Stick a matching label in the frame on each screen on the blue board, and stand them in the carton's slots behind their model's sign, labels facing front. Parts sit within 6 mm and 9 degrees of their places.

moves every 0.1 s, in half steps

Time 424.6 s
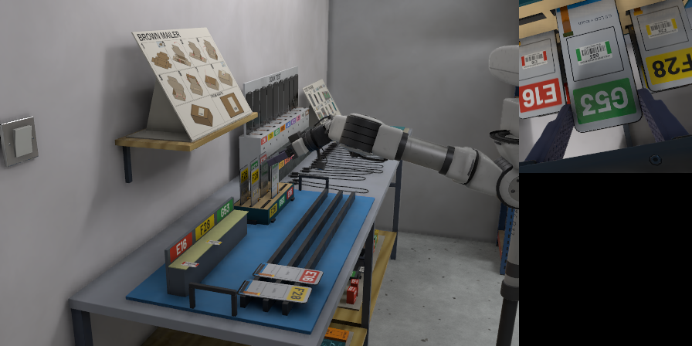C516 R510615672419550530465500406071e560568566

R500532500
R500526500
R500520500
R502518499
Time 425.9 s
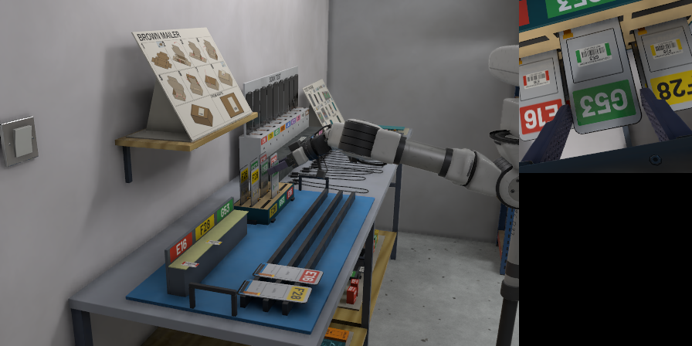C516 R510621672419551529466499406076e560571567

hold
hold
R510494496499500498500
R523486490500500497500
R541474480500500494500
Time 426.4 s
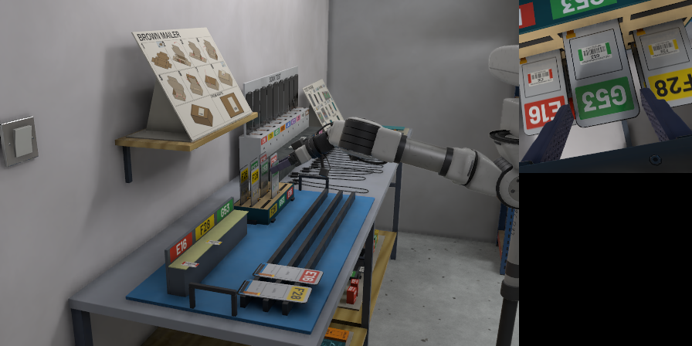C516 R513620671420552529465500406076e560570566

R549468468502498493500
R533474450508494493500
R508490432515490493460
R482506409523484490460e485514407
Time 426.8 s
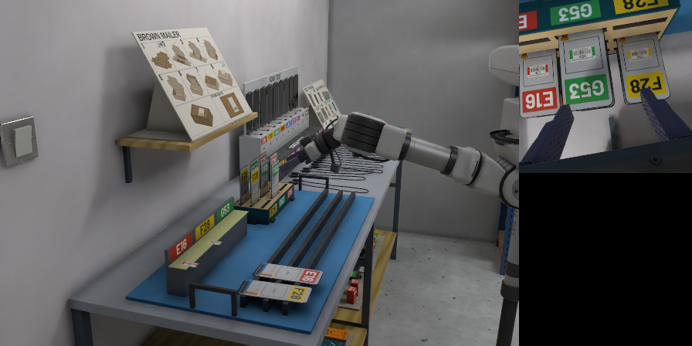C516 R519615660421554529470508405076e559565556

R468514390531480489460
R460516378535478488460
R458516375536476487463
R458516375536476487500
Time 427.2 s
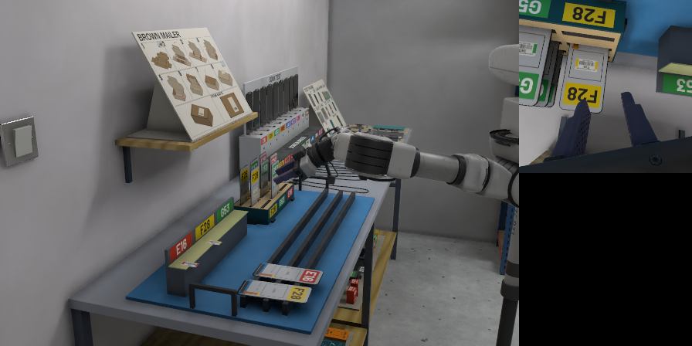C516 R512618638421553530485531406036e558571532

R458516375536476487500
R458516375535478488500
R458518375535478488500
R458516375533478490500
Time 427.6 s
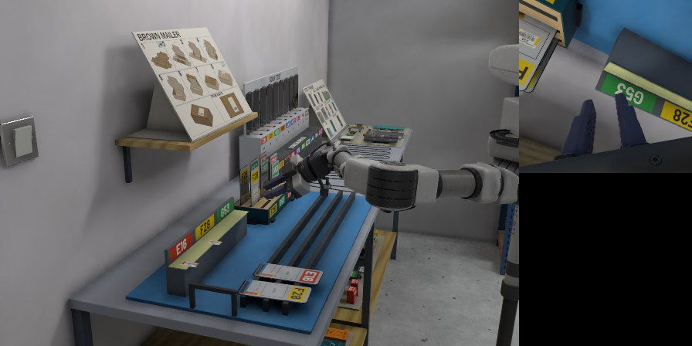C516 R503621610420552531506557418023e565580506

R456516376532478488500
R456516376532480488500
R455516378532480488500
R453516376532480491500
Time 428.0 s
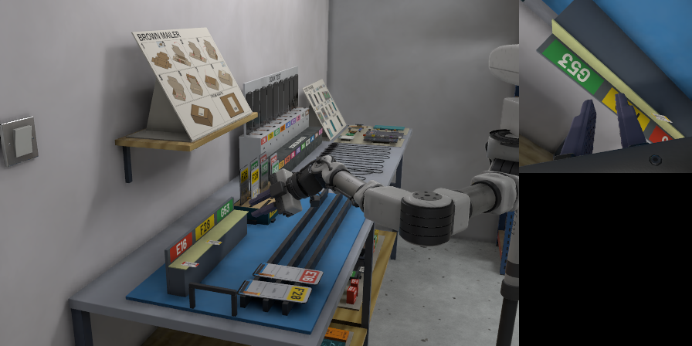C516 R494624585420552531522573435023e577590487

R453516376531480489500
R453518376531480489500
R455516378529480491500
R453516376529480491500
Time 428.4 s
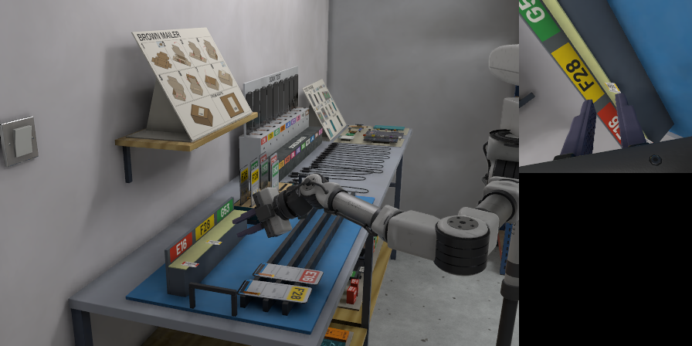C516 R485627560419551530535582455023e590599475

R452514378529482491500
R452516380529482491500
R452518390526482491500
R451522416520486493500
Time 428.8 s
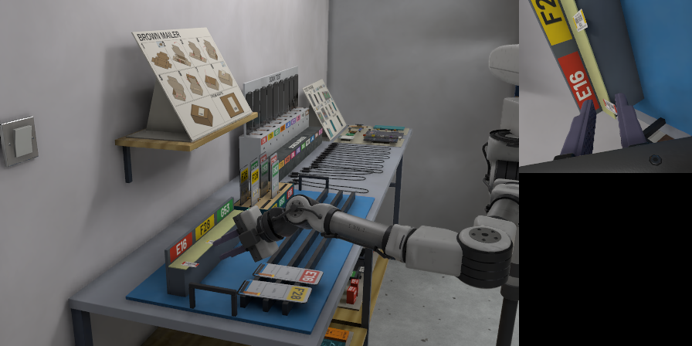C516 R475631536419550530545586477023e598602470

R450524445515490495500
R458524479509496498500
R468518496504498499500
R483510504
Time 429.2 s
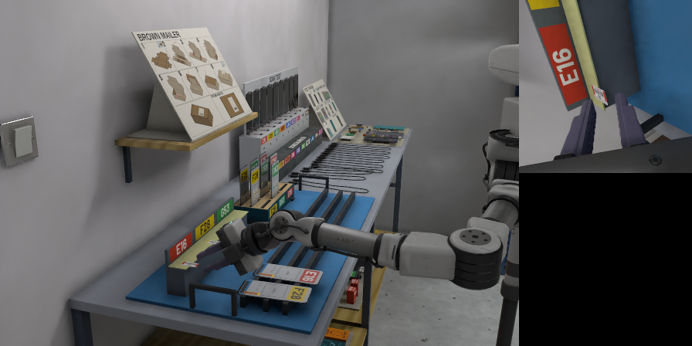C516 R467635532419550531547587483023e595604472

hold
hold
hold
R490502504
R481506506
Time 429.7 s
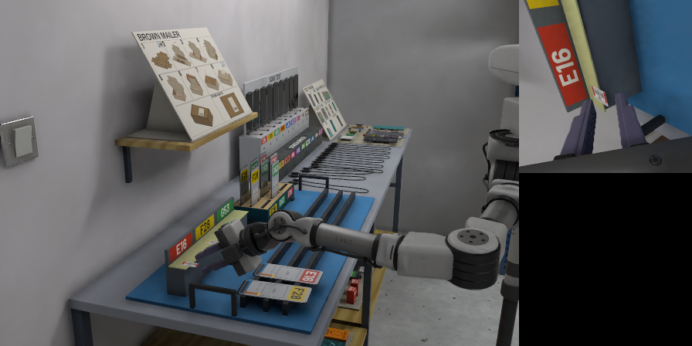C516 R466636532419550530547587484023e594604473

R478508508
R480508507498500501477
hold
R495502504
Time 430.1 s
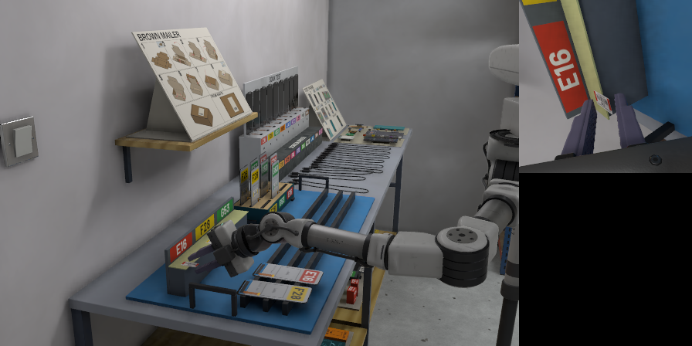C516 R462637534419550530547587483015e590604475

hold
hold
hold
R500500500
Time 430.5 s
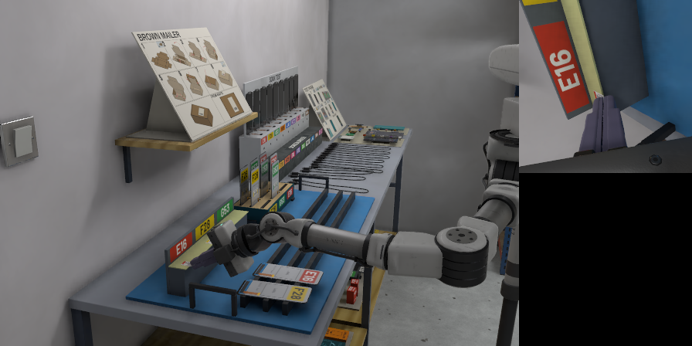C516 R462637534419550530547587483000e590605475

R497492500
R496484501
R496472501500500497500
R500468500498498494500
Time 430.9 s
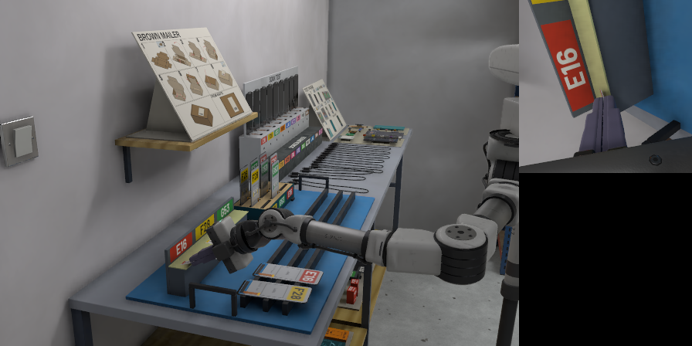C516 R461635534419550530547586483000e590602475

R518466493495496485500
R538472488492492475500
R556480488491480463500
R570488498493468453500
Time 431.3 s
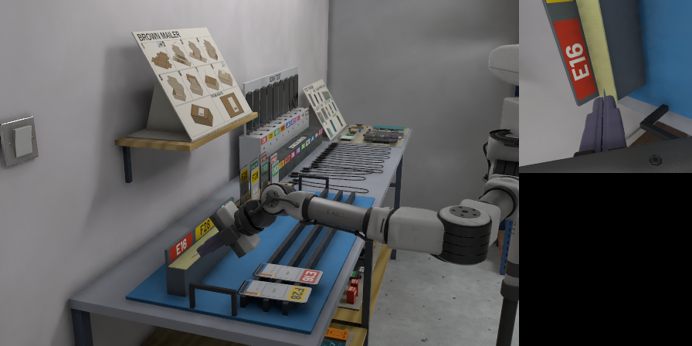C516 R468629532427564522562577483000e590592474

R575498507495456449500
R576504511497448447500
R577510515499440453500
R578510514503436461500
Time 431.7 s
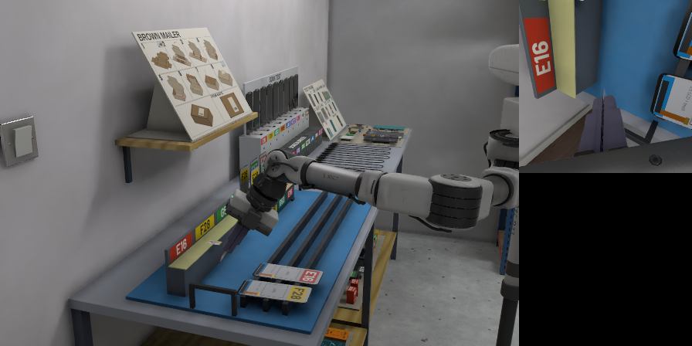C516 R483629534450586499586550508000e585578480

R578512514505432469500
R577510515507428475500
R575510517507426481500
R574510515508426485500
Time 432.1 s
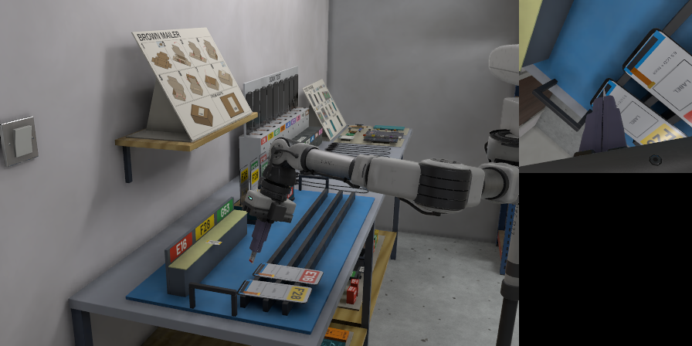C516 R499631537471594484579533552000e582573484

R573510514508428488500
R567512513508430491500
R556520512506436492500
R542528509505448493500
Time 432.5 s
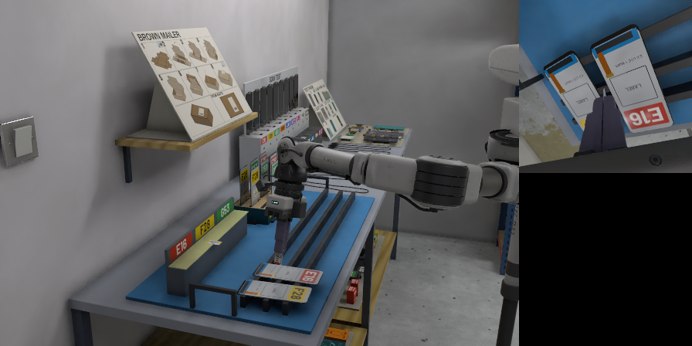C516 R512633539487597478547525585000e581572485

R524530503502466496500
R510524499502480499500
R503514500
R500506500500498500500
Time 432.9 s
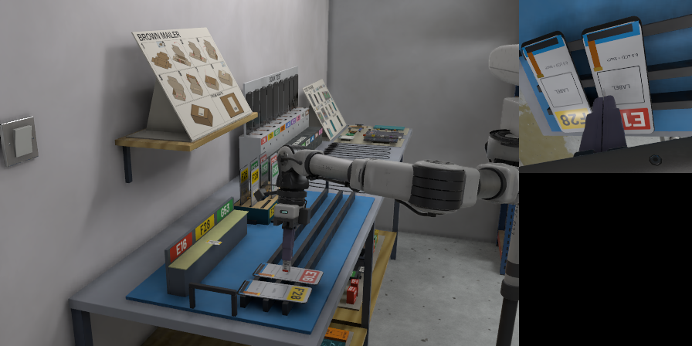C516 R516638540493597478532523592000e580574485

hold
hold
R498510501
R498518504504500499500
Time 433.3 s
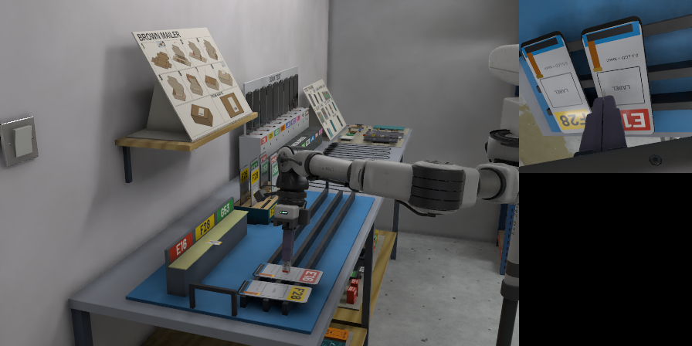C516 R515639540493597477532524592000e580575486

R502522511513500497500
R506518516522500492500
R506520516536500487500
R505524515545500485500
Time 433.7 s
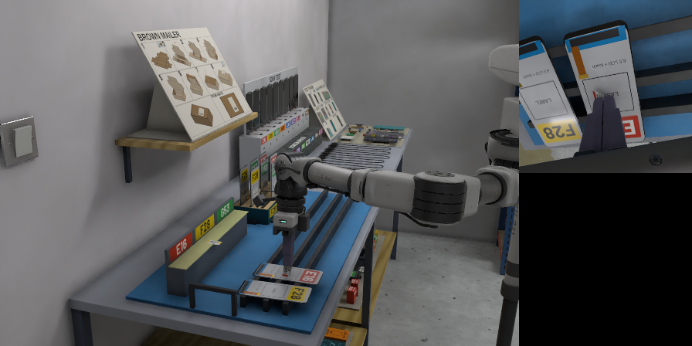C516 R516643543498600492533508594000e581581483

R502522509545500485500
R501518504539500487500
R500516503525500492500
R501514504512500495516
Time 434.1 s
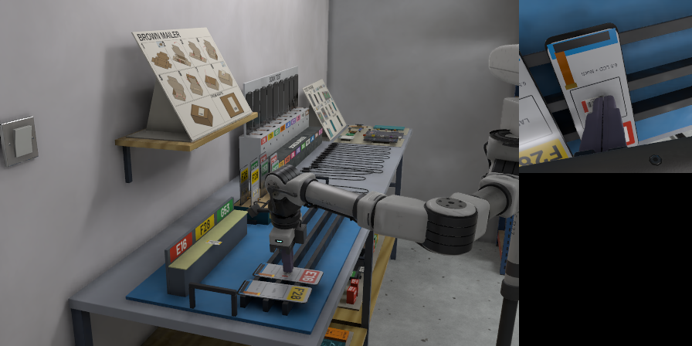C516 R517646544507598519532480593000e585591479

hold
hold
hold
hold
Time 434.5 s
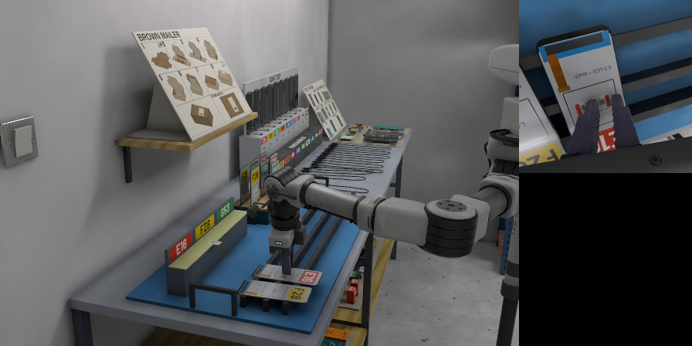C516 R517647545507598520532478592016e585592479

hold
hold
R503506503
R504506507
R505506509
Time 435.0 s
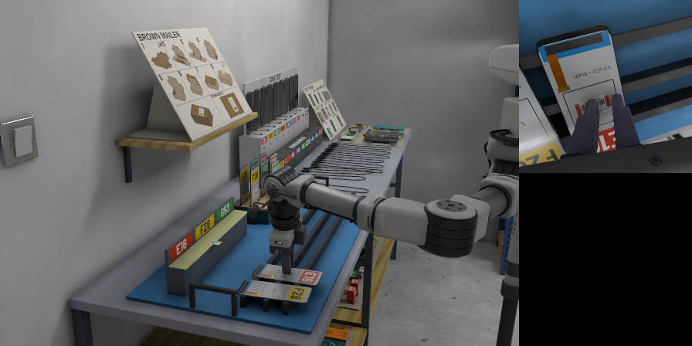C516 R517647545507598520532479592016e585592479

R504504507
R501498504494500502500
R500494500485500505500
R498494491475500508500
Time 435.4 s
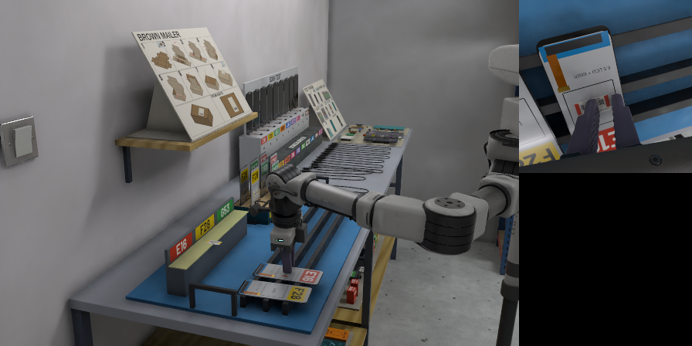C516 R517646546506599516532483593016e584590479

R494500481471500509500
R496510483478500508500
R496516490488500505500
R500512497
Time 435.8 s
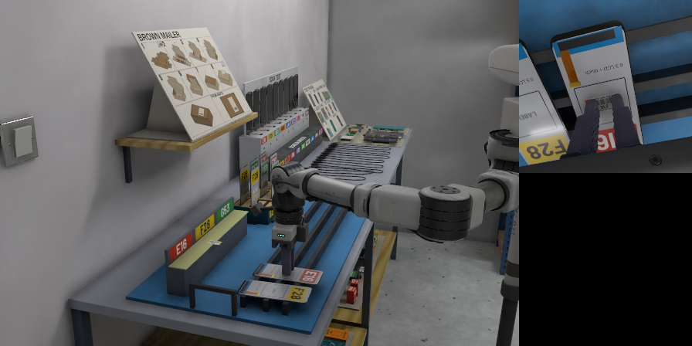C516 R516648543500600501533499594016e583586481

hold
R500496500e500502500
R503484497500500500500e503498497
R515478495504500510500e524496479
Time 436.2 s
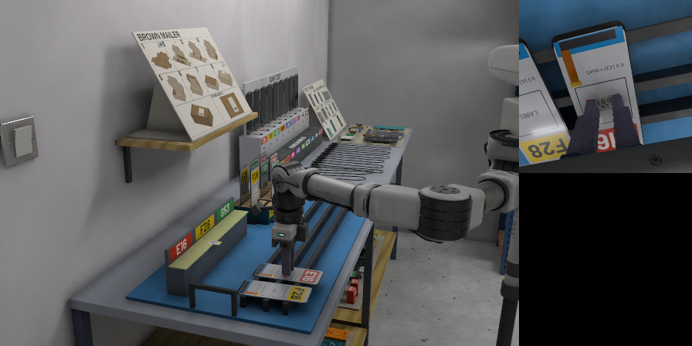C516 R517647543500600501533499594016e583586481

R528480489507500520540e549500455
R542488485512500532540e581514432
R551492482515500542540
R554502483517500547540
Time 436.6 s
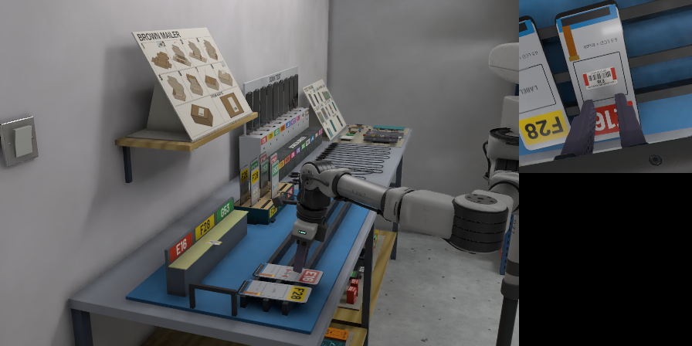C516 R523643541483598507533499594023e598588469

R548502485517500547540
R536504490513500536533
R524504495508500525500
R511504498505500512500
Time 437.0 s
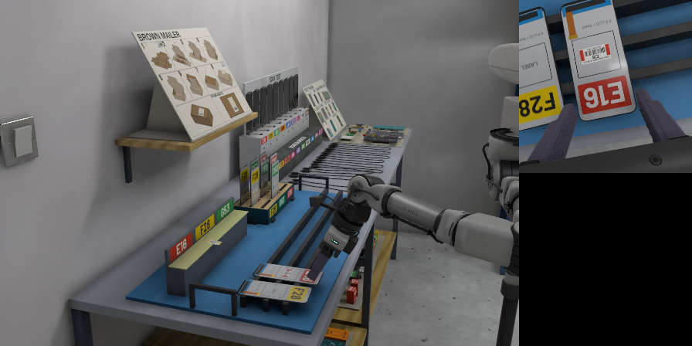C516 R532643538454587517533499594074e618596460

hold
hold
hold
hold
hold
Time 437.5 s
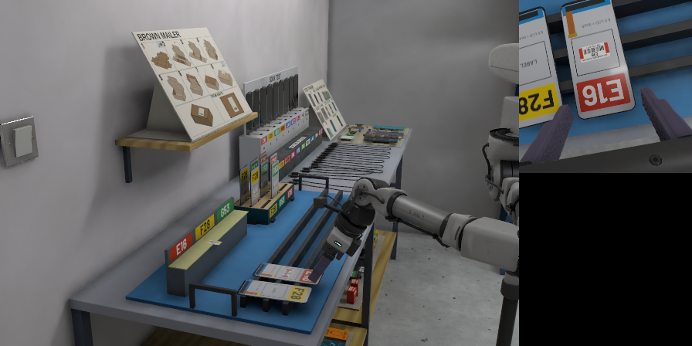C516 R532643538453586517533499594078e619597459

R494506500
R490514501
R489520502
R487522503
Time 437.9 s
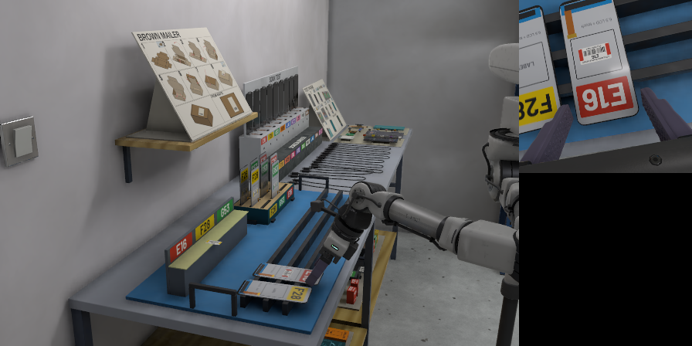C516 R531646538453586517533499594078e618598460

R490520504
R493516504500500500490
R496510501
hold
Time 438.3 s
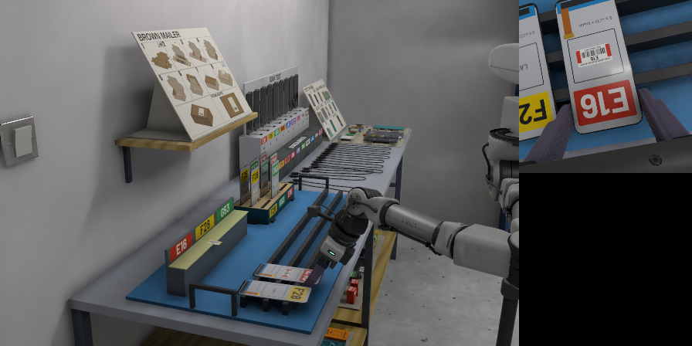C516 R529649539453586518533499594071e616600461

hold
R500498500
R500488500497502500496
R498472501496504501500
R500452506493508504500
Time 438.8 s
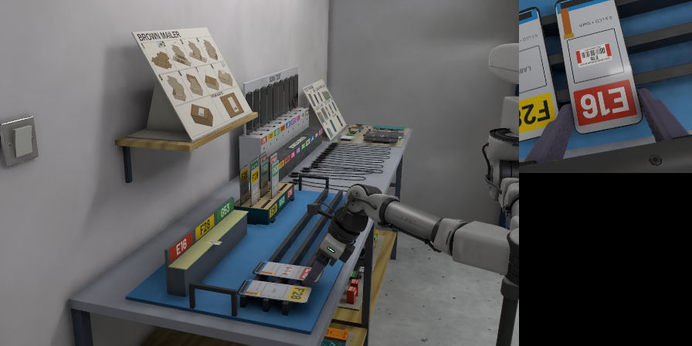C516 R529647539453587517534500594071e616598461

R500438516487514506500
R504438539478526508500
R506444561467536510500
R507448584458544515500
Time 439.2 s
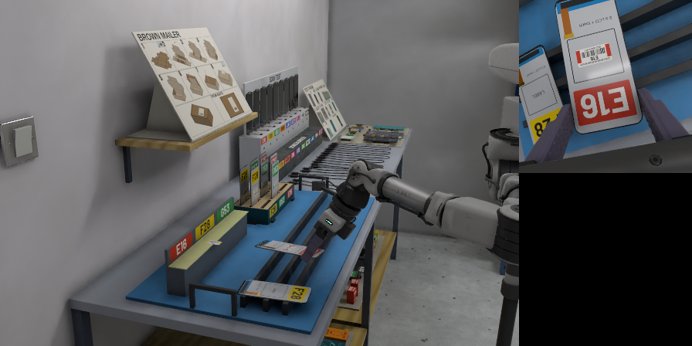C516 R530635546450586512549516586071e608586463

R507448597452550518500
R510450603449554518500
R508450604448556519500
R508452610448556519500
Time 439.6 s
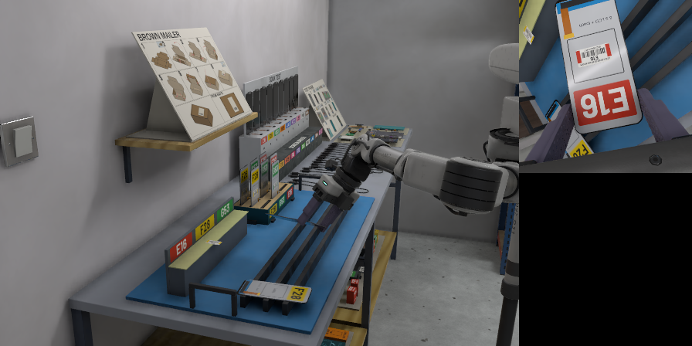C516 R531625566442581502570549551071e589568478

R506454614449556518500e417454606
R503456619449556518500e417484612
R501460623450554519500e421496619
R497462627452552518500e432486626
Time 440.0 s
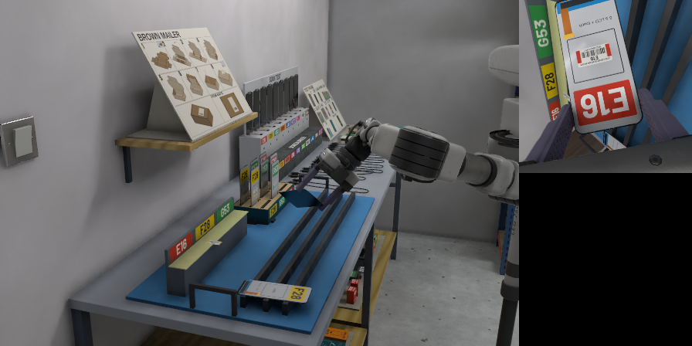C516 R532616590432573498573568500071e572561501

R498466629452552518500e444490625
R495470629453552517500e461484626
R495474629455550518500e466500620
R492476628456550517500e478498618
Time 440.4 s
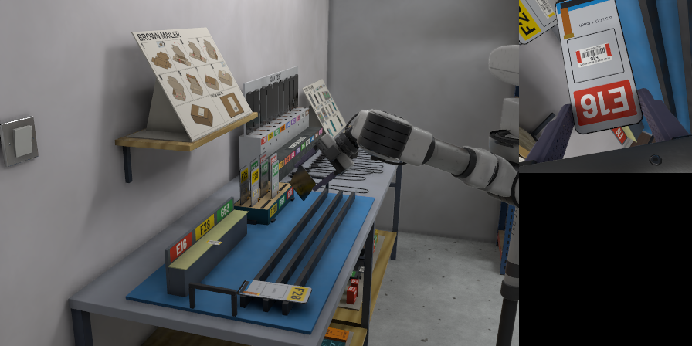C516 R531610616423564501556568453071e563559527

R492478631456550517500e482506611
R489478631456548517500e490506604
R489482631456548517500e500500603
R488486630458548515500e502512597
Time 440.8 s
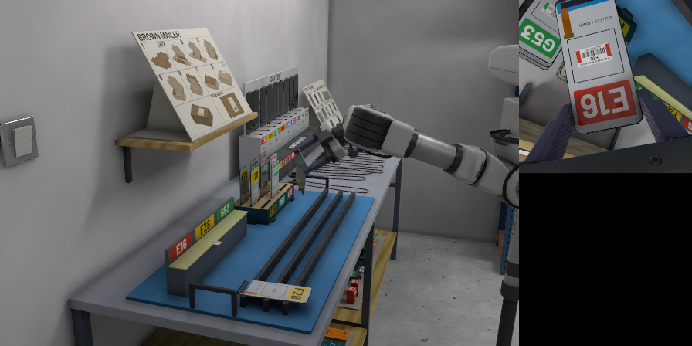C516 R529606643418557509527552419071e561560549

R485486629458548515500e505516591
R482492629458546515500e512512590
R481494630461546516500
R478500627462544514500
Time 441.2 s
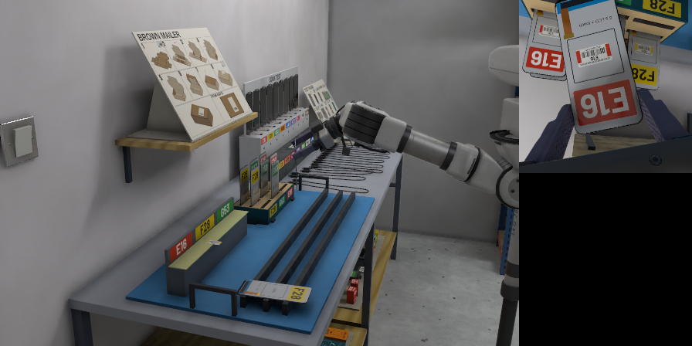C516 R526604666417552518497529404071e563562568

R475506617464540513500
R475512599469534511500
R476514576478526508500
R475516548488516505500
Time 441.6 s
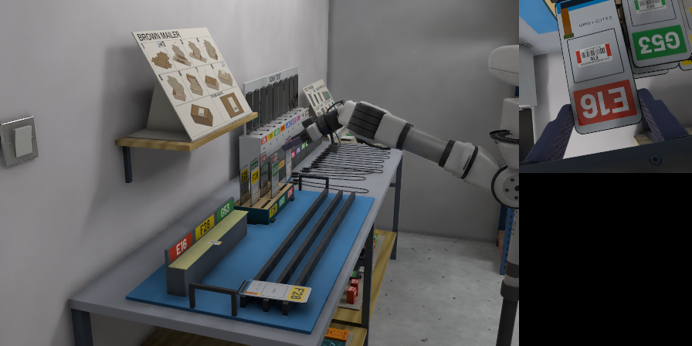C516 R521606690419551528468502405071e568564584

R477516525494508502500
R484512509
hold
hold
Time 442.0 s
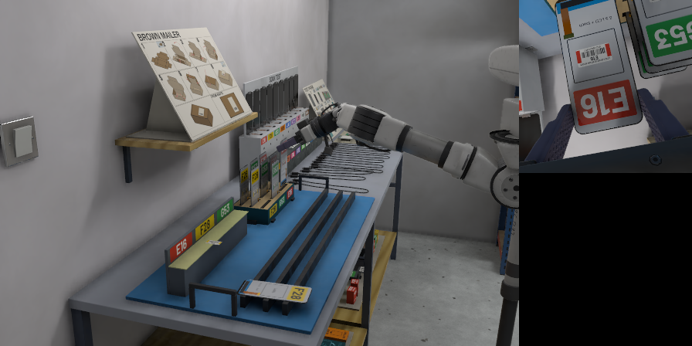C516 R518609694419551530465499406071e569566586

hold
R499512498
R497526497
R499538498
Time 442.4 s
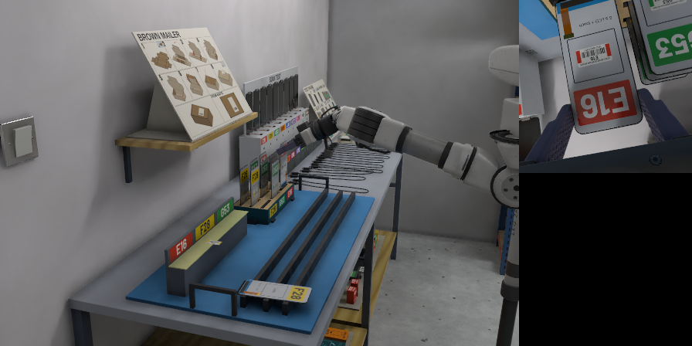C516 R518612693419551530465499406071e568567586

R499540498
R500540500
R500538500
R501530502
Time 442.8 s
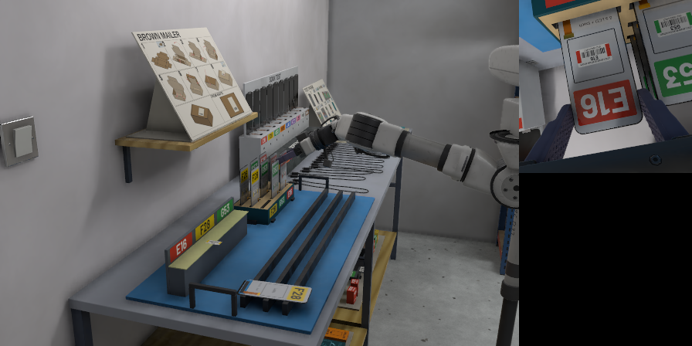C516 R518620693419551530465499406071e567571587

R503524500
R502514499
hold
hold
R500504500499500498510
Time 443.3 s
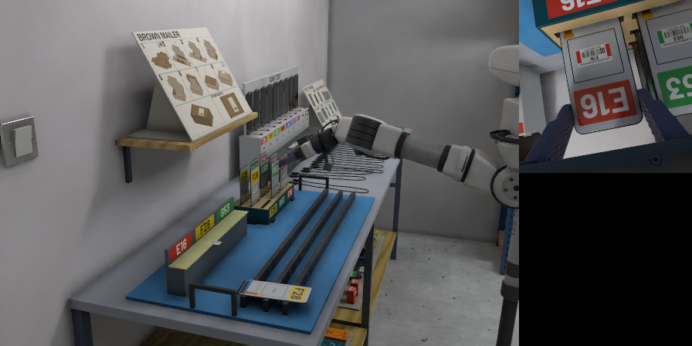C516 R518622693419550530465499406071e567572587

R500504500499500498505
hold
R497500500
hold
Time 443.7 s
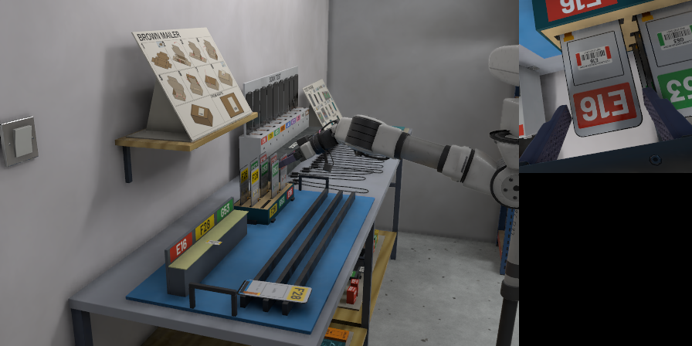C516 R518622693419551530465499406078e567573587

R500498500
R503498500
R510494496
R522486492499500498500
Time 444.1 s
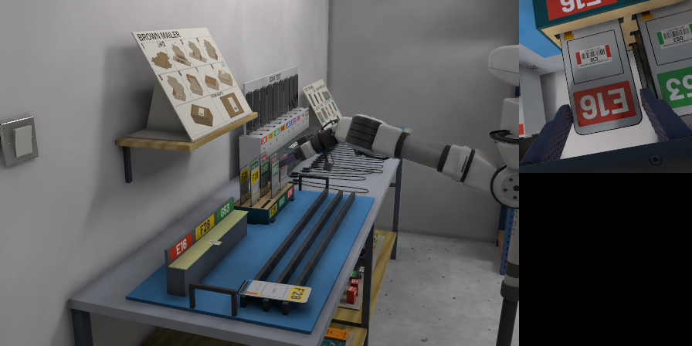C516 R518622693419551530465499406076e567572587

R538476480499498496500
R547470472500498494500
R536476456508494493500
R514488440515490493460e477490443
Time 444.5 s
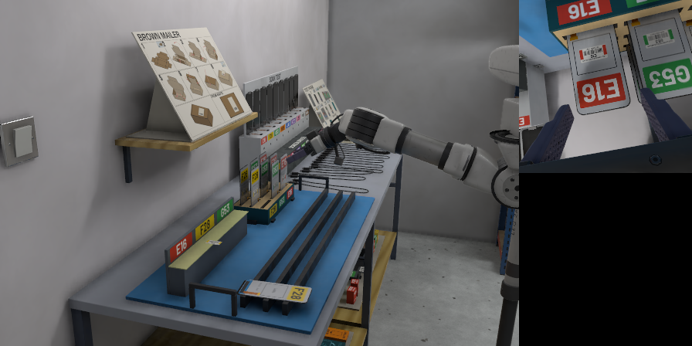C516 R526617689420553529466500406076e566567582

R487502418523484490460
R471510403529482488460
R462514390532478488460
R462516382535476488463
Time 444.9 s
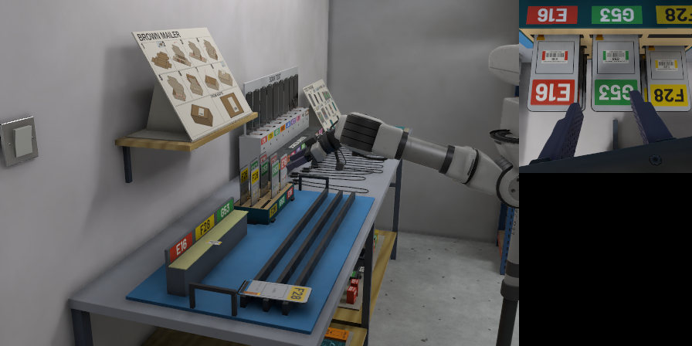C516 R523617672421554530477519405053e560567563

R460516381536476487500
R460518381536476487500
R460516381536476487500e495540372
R460518381535478488500
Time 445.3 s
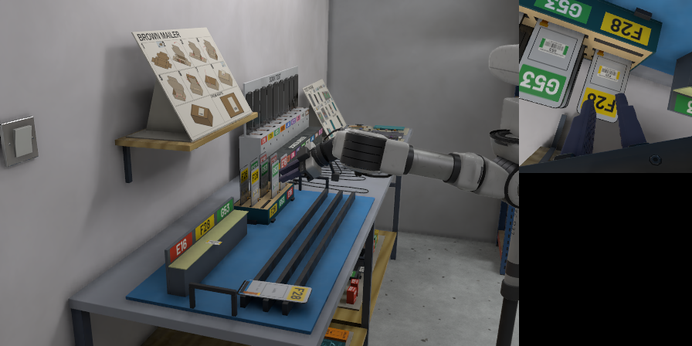C516 R515620644421553530498547412023e557573538

R459516382535478488500
R459516382535478488500
R459516382533478490500
R456516382532478488500
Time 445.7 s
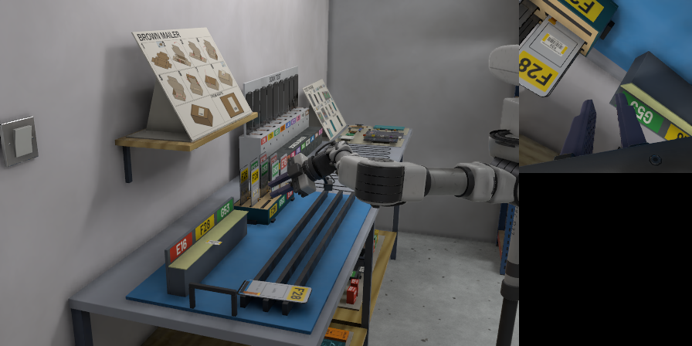C516 R508623623420552531514565425023e562582513

R456516382531480489500
R456516382531480489500
R456516382531480489500
R454516383531480489500
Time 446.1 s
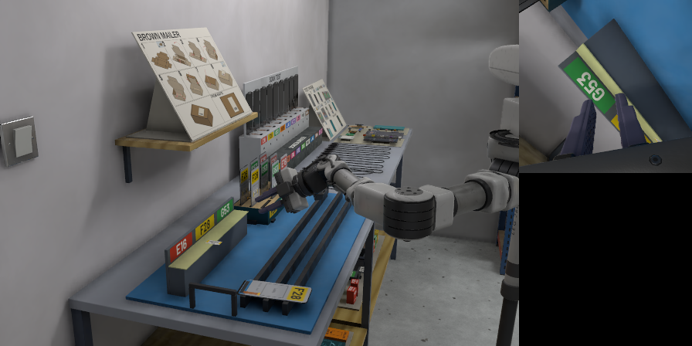C516 R498626596420551531531579447023e572592492

R454516383531480489500
R456516385531480489500
R454516389529482491500
R455518399525484492500
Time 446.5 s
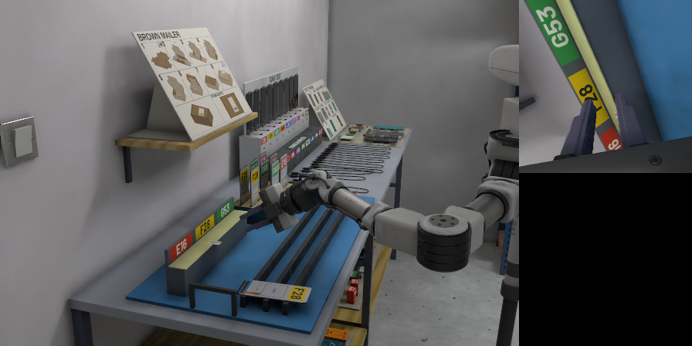C516 R489629573419551531543586470023e585601479

R453520424520486493500
R452524454515490495500
R459524483
R469518498
